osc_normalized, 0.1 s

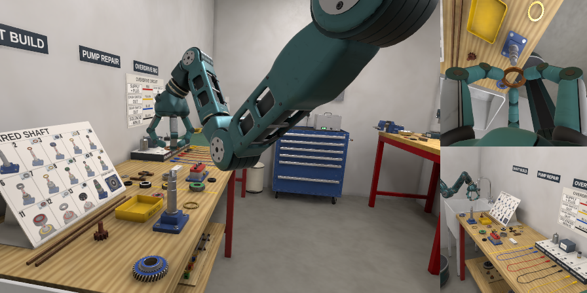R 570 -77 229, 0 0 -100, -88 -48 0, 37, tips 0 -27 136, 24 14 137, -24 14 137. Base. Camera -26 355 381, 67 -71 -19, -72 -69 4

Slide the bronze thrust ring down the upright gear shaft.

[0.000, 0.004, -0.058, 0.014, 0.016, 0.001, 0.69, 0.000, 0.000, 0.000, 0.000, 0.000, 0.000, 0.000, 0.000, 0.000, 0.000, 0.000, 0.000]
